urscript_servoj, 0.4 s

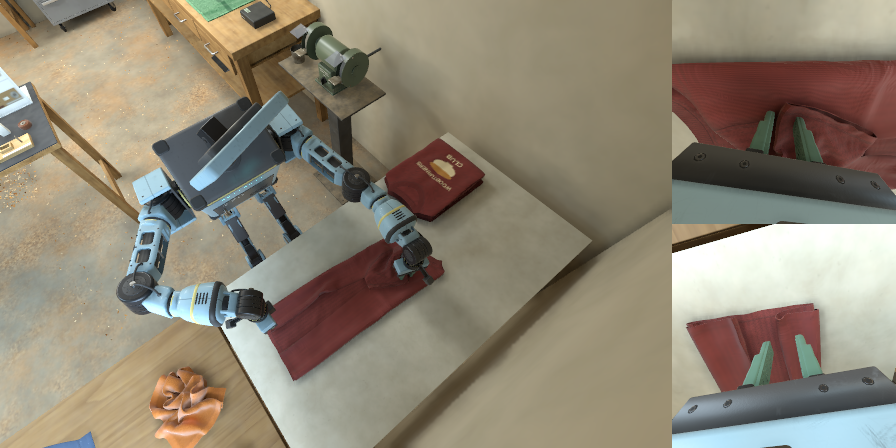R joints 132 33 -103 89 -80 83 -39, 567 -178 103, 0 0 -100, -100 -5 0, 32. L joints 115 17 -86 21 90 -86 -14, 703 317 26, -1 -7 -100, -30 -95 7, 28. Torso joints 357. Base. Camera 945 -70 1215, -42 23 -88, 58 81 -7
servoj([2.3078, 0.5730, -1.8029, 1.5501, -1.4019, 1.4573, -0.6720]) # right
rq_move(180) # right
servoj([2.0054, 0.2989, -1.4981, 0.3610, 1.5698, -1.5046, -0.2438]) # left
rq_move(191) # left
set_torso([0.357])
set_base([0.000, 0.000, 0.0000])

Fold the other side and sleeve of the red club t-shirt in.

servoj([2.0067, 0.2820, -1.4974, 0.3247, 1.5701, -1.5049, -0.2632]) # left
rq_move(203) # left
